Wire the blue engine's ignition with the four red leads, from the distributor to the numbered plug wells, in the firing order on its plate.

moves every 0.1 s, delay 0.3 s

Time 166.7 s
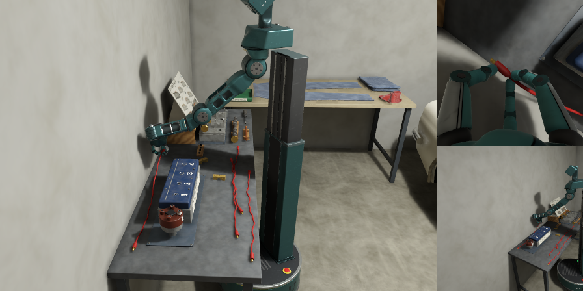C526 R418735705502592538495539408021t500465652i509505652m491505652e477665675

hold
hold
R504496501504499498500
R509491502510497496500
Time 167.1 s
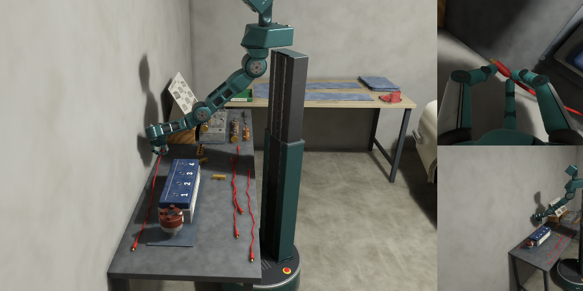C526 R418734704502592538495538408021t500465652i509505652m491505652e477664675

R513484502515496495500
R516477499519495494500
R517467491521494494500
R514461480520494496500
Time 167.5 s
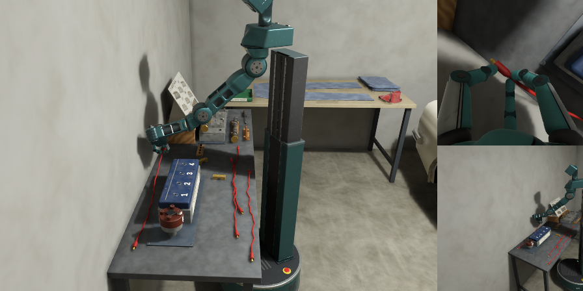C526 R420732705505589546499546411021t500465652i509505652m491505652e478665674

R505459465513494499500
R496462453505493502500
R488466446499491504500
R485470444496490505500
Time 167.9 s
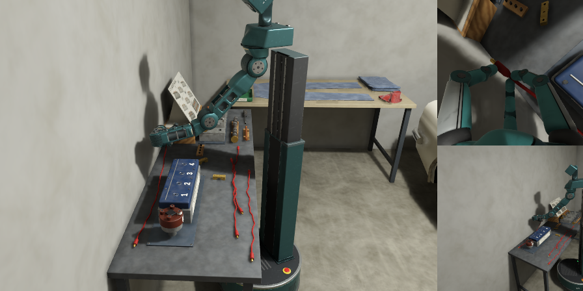C526 R426718701506572569509568427021t500465652i509505652m491505652e484671668

R486470444496490505500
R489468444497490505500
R494465446500491504500
R498462447501491503500
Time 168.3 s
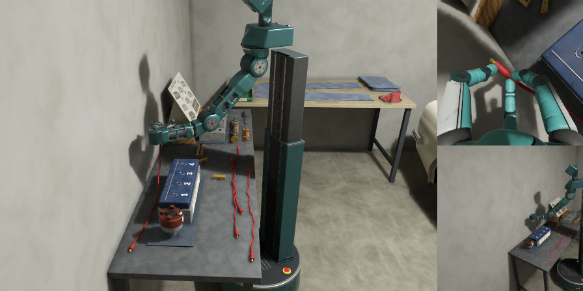C526 R420704679493573568515568428021t500465652i509505652m491505652e486668658

R501459448501492501500
R502458449500492500500
R502457450498491499500
R502457451497491499500
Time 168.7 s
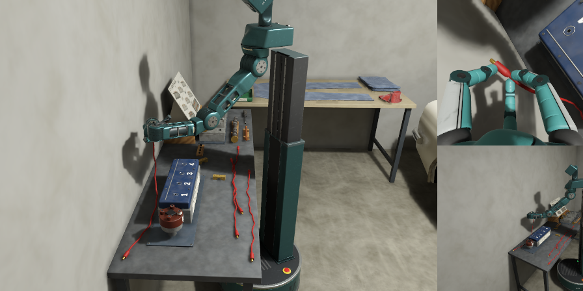C526 R417690657480572566521569431021t500465652i509505652m491505652e485661646

R502456452498490500500
R503457452499488502500
R505456453501487505500
R508456454504487507500
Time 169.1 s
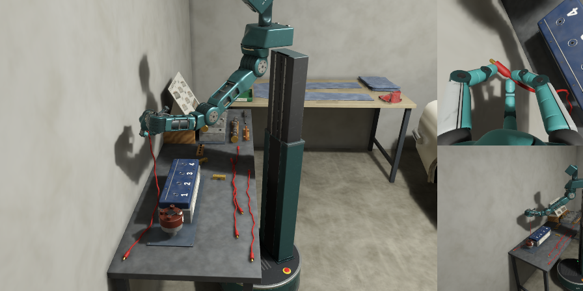C526 R417672636473574562530567432021t500465652i509505652m491505652e485651634

R511454456506487508500
R513454458507487508500
R514453460505487508500
R514452461503487508500
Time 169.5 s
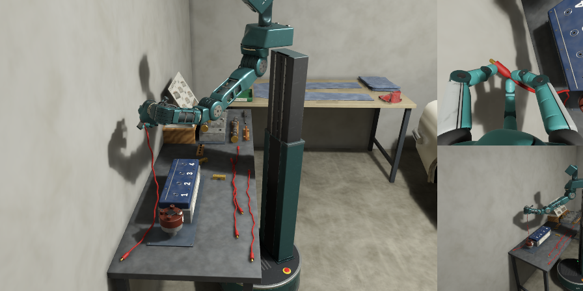C526 R418654617457569558536572441021t500465652i509505652m491505652e489641624

R513451463498487509500
R513451463493488510500
R512454466488489512500
R511457468484490514500
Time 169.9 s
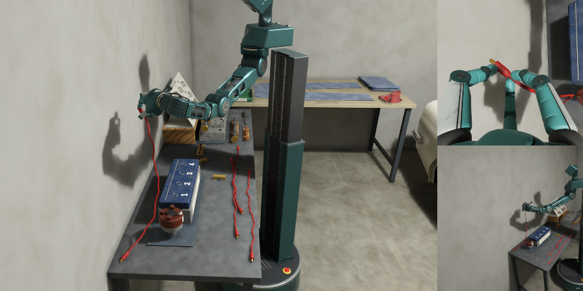C526 R422634600440560553538580453021t500465652i509505652m491505652e496633615

R511460472482491515500
R511462474480492516500
R511466478480493516500
R510469482480494515500
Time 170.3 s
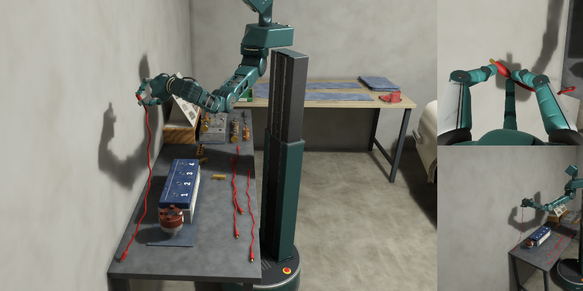C526 R426616585423555533531577444021t500465652i509505652m491505652e502627610

R510474486483495512500
R509478490486497510500
R507484493489498508500
R505488496492498506500
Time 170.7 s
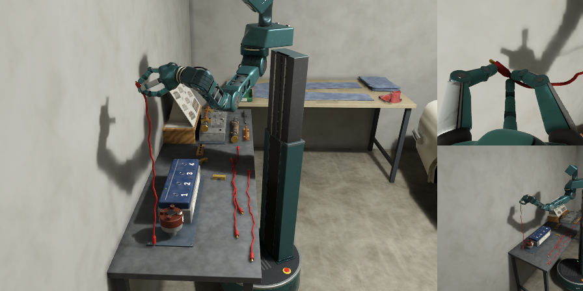C526 R430602575410542511521565427021t500465652i509505652m491505652e507625607

R502494498495499503500
hold
R500500500500500500500
hold
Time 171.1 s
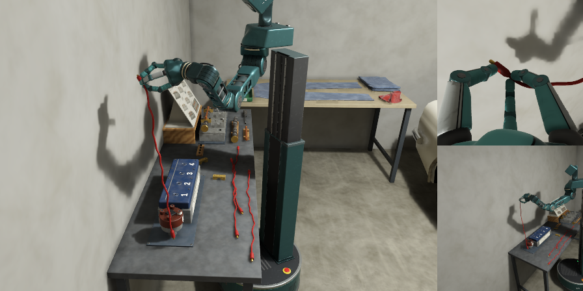C526 R432595572406533503517557419021t500465652i509505652m490505652e510625606

R500500500
hold
hold
hold
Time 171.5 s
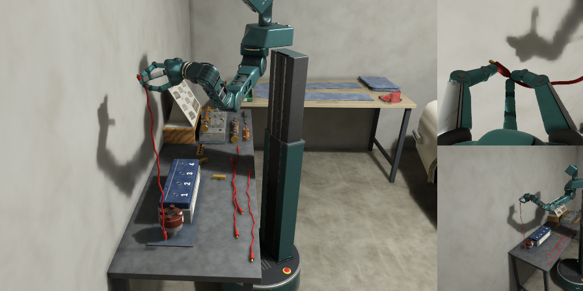C526 R432595572405532503517556419021t500465652i509505652m490505652e510625606

B496500507
B486500522
R502499500 B473499542
R508497501 B463498557
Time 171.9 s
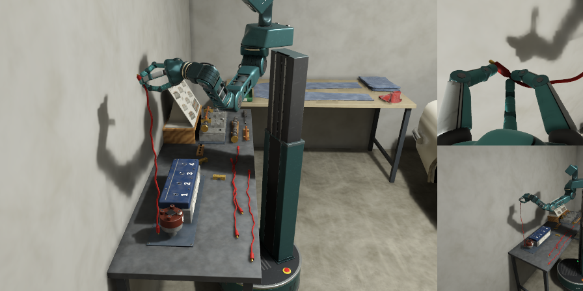C526 R432595572405532503517556419021t500465652i509505652m490505652e510625606

R512495502 B458498564
B459498562
B465498554
B475499539
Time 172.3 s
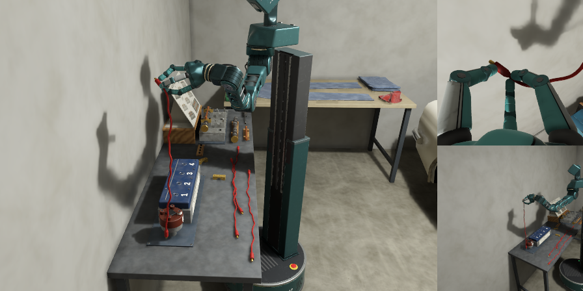C526 R457596562406533491527557422021t500465652i509505652m490505652e527625605

B488500518
R490504497
R492503497
hold
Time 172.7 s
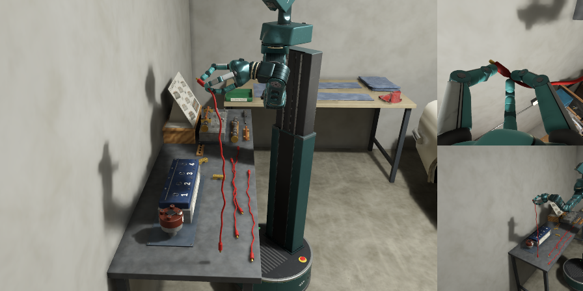C526 R491594557408532478537556426021t500465652i509505652m490505652e554624608

hold
hold
hold
hold
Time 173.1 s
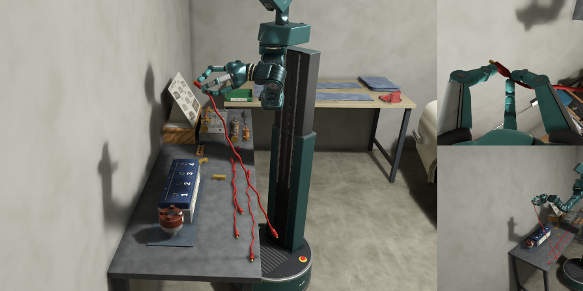C526 R487595555408533479537557426021t500465652i509505652m490506652e554625609

hold
hold
hold
hold
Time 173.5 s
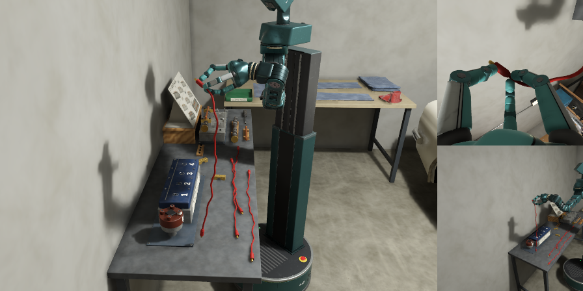C526 R489595556408532478537556426021t500465652i509505652m490506652e554625609

hold
hold
hold
hold
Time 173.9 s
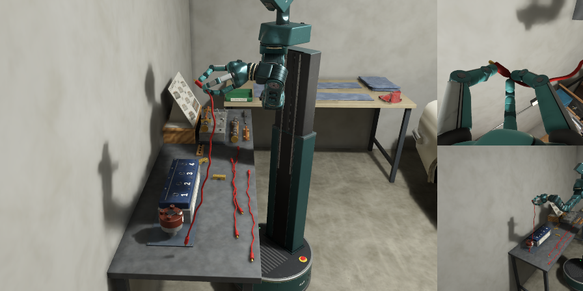C526 R488595556408532478537556426021t500465652i509505652m490506652e554625609

hold
hold
hold
hold
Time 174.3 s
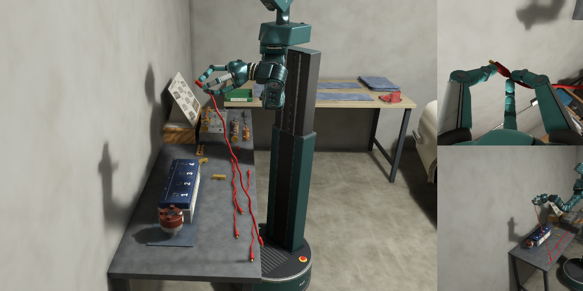C526 R488595556408532478537556426021t500465652i509505652m490506652e554625609

hold
hold
R500501500501500500500
R500504502505501499500
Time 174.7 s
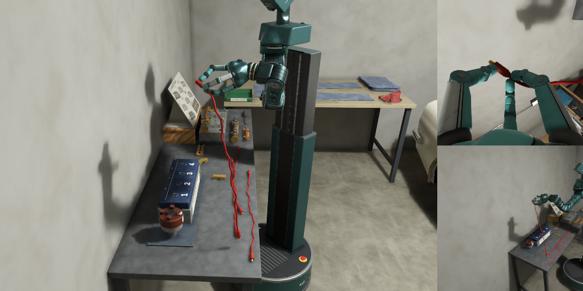C526 R488595556408532478537556426021t500465652i509505652m490506652e554625609

R500508505510501497500
R499513508516502496500
R498517510520502495500
R498522513524503493500
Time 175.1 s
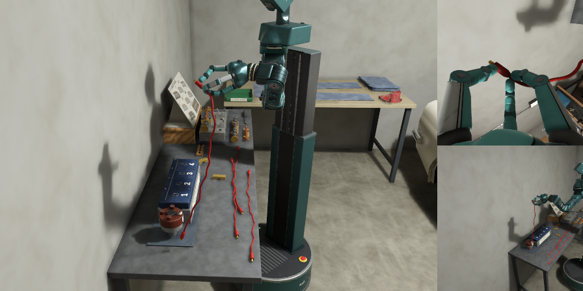C526 R488596556408534481537559429021t500465652i509505652m490506652e554625609

R498525516526504492500
R498529520526505492500
R498533523525505492500
R498540529522505491500
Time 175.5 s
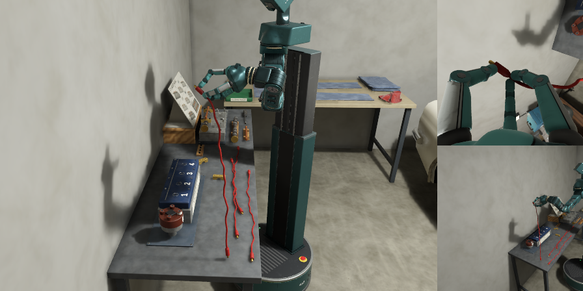C526 R488604561411546496541574447021t500465652i509505652m490505652e554626609

R497545534518506491500
R497549537512507492500
R497550539507508492500
R497550541503508493500
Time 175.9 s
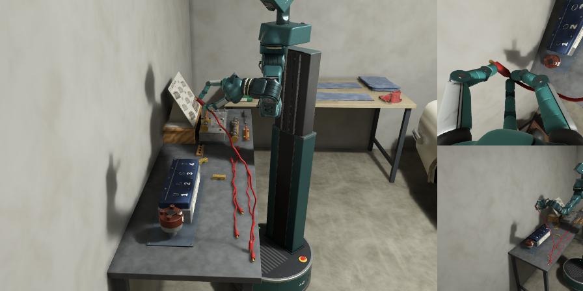C526 R488619572419555518549582470021t500465652i509505652m490505652e552634611

R498549542501508494500
R499549544501508494500
R499548544500508494500
R499547545499508495500
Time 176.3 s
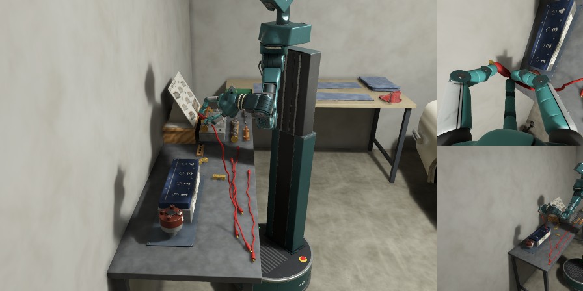C526 R487639589427561531554579472021t500465652i509505652m491505652e550651619

R499547546498508496500
R500546546497507496500
R500546547496507496500
R501545548496507496500
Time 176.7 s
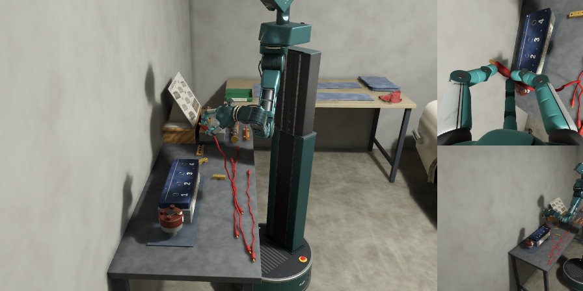C526 R488659607436567538557575465021t500465652i509505652m491505652e549667632

R501543548496507496500
R502542549493507497500
R502541550491507499500
R502540550487507502500
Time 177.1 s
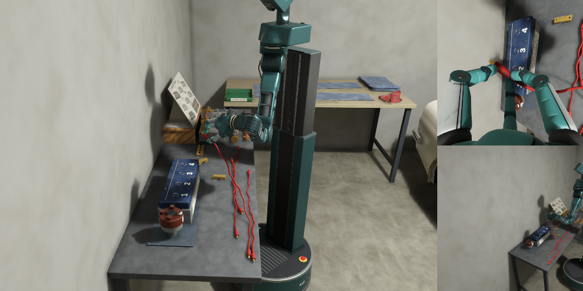C526 R489678627443572540557569456021t500465652i509505652m491505652e550680648

R502538548484507503500
R500537545483507500500
R497535539484507495500
R492529524489504485500
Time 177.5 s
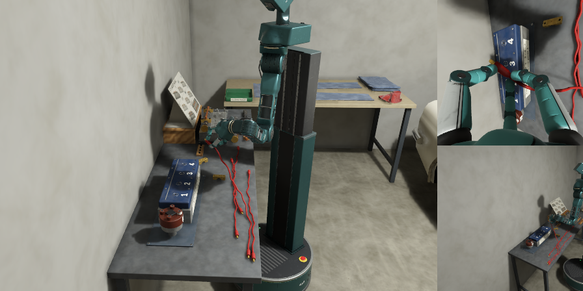C526 R491695647446577533552561440021t500465652i509505652m491505652e554690669

R487521509495500477500
R484515498496495473500
R484514496493493473500
R485511497488492475500
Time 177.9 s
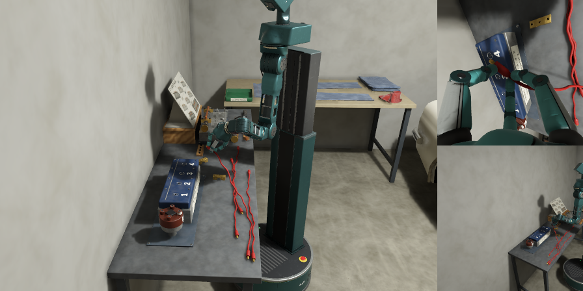C526 R490709660459589520553542426021t500465652i509505652m491505652e559693684

R485507500485491478500
R481501504481491481500
R475496508478494484500
R466493513477500486500
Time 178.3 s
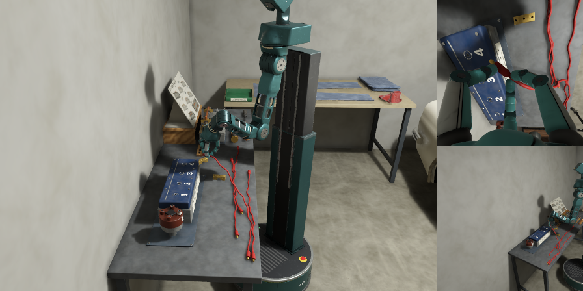C526 R484715659492600505570509429021t500465652i509505652m491505652e548691679

R459494517479506487500
R456497520482513488500
R459502520484517488500
R466506519486520488500
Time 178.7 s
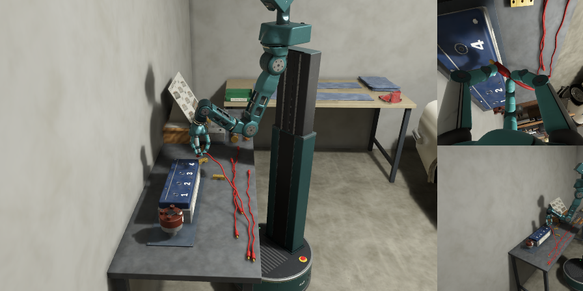C526 R473713662514596474571473435021t500465652i509505652m491505652e535688682

R472508517488520489500
R478509514491518491500
R484508511492515493500
R489507508494512495500
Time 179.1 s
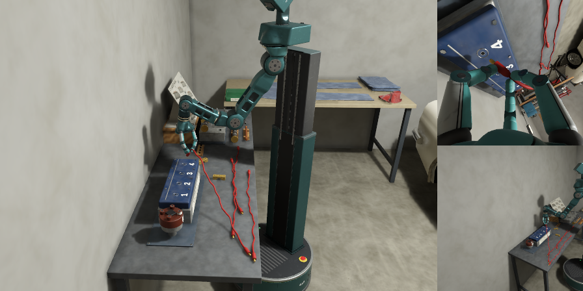C526 R457715671519583447544445430021t500465652i509505652m491505652e516679691

R492505506496508497500
R496502503498504499500
hold
hold
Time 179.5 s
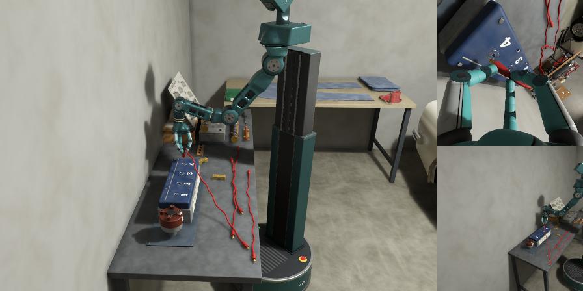C526 R452717674516576437528435429021t500465652i509505652m491505652e512676694

R500500500
hold
hold
R500500500t500508500
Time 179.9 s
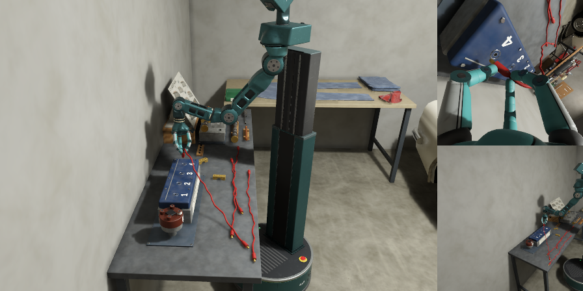C526 R451717675515575436526434429021t500465652i509505652m491505652e512676695

Rt500519500
Rt500520500
Rt500517501
Rt500519498
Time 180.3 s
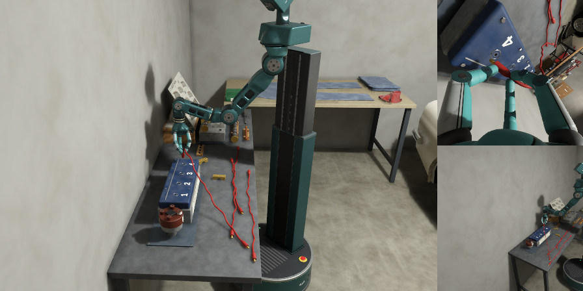C526 R451717675515575436527435429016t500472653i509505652m491505652e512676695

Rt500521495
Rt500518492
Rt500508492
Rt500495495
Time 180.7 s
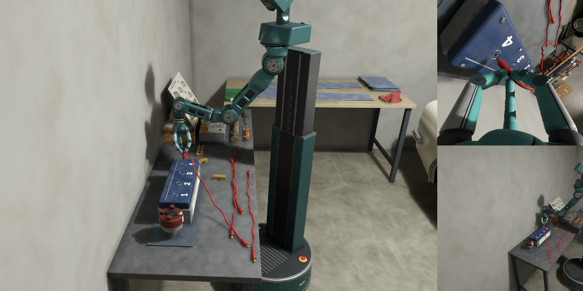C526 R451717675515575436527435429005t500488654i509505652m491505652e512676695

Rt500488496
Rt500486497
Rt500486502
Rt500497504
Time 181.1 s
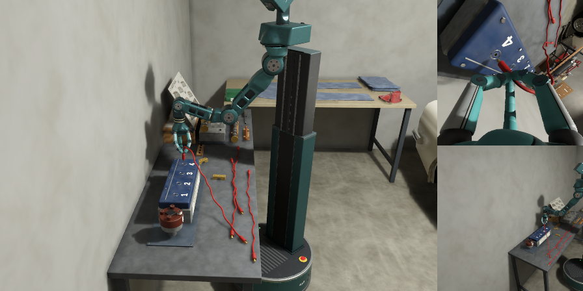C526 R451717675515575436527435429004t500490648i509505652m491505652e512676695

Rt500502505
Rt500505503
Rt500504501
hold
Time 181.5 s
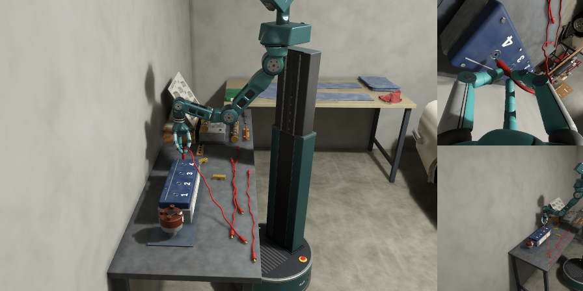C526 R451717675515575436527435429011t500479650i509505652m491505652e512676695

hold
hold
R500500500499500499500
R500502501496500498500
